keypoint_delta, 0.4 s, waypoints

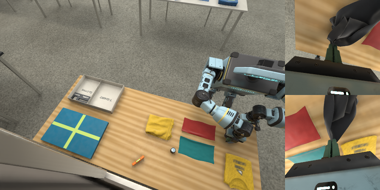R 601 1042 277, 0 100 -3, 91 -1 -42, 2. L 732 1042 391, -1 100 -2, -98 0 21, 2. Base. Camera 1136, -2 84 54, 100 2 0

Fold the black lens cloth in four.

R492467501506499497492499493 L514468468507499505499499508 B500500500
